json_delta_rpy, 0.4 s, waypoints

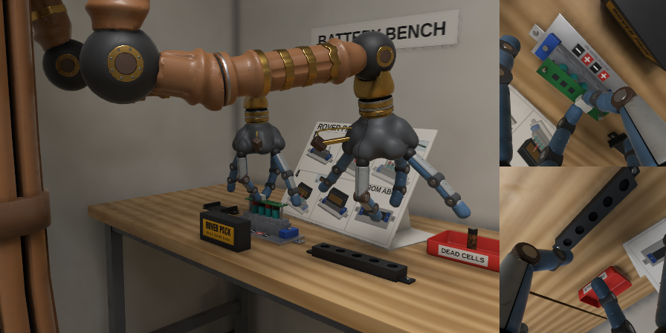R 495 -421 917, 26 -3 -97, 96 -14 26, 45, tips 0 -32 179, 144 0 159, 0 33 178, -145 0 158. L 575 -63 879, 8 -2 -100, -99 14 -8, 9, tips 0 15 179, 116 0 177, 0 -14 179, -116 0 177. Base. Camera -340 -762 1119, 77 62 -15, 63 -78 0

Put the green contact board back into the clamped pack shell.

{"right": {"position": {"x": 0.0, "y": 0.1, "z": 0.1}, "thumb": {"thumb_x": 0.0, "thumb_y": -0.1, "thumb_z": 0.0}, "index": {"index_x": 2.5, "index_y": 0.0, "index_z": -2.5}, "middle": {"middle_x": 0.0, "middle_y": 0.9, "middle_z": -0.1}, "ring": {"ring_x": 0.4, "ring_y": 0.0, "ring_z": 0.5}}, "left": {"position": {"x": 0.3, "y": -0.1, "z": 0.2}, "grip": 0.06, "thumb": {"thumb_x": 0.0, "thumb_y": 1.9, "thumb_z": 0.2}, "index": {"index_x": -0.4, "index_y": 0.0, "index_z": 0.2}, "middle": {"middle_x": 0.0, "middle_y": -2.2, "middle_z": 0.1}, "ring": {"ring_x": -0.5, "ring_y": 0.0, "ring_z": -0.8}}, "base": {"forward": 0.1, "left": -0.1, "turn_left": 0.0}}
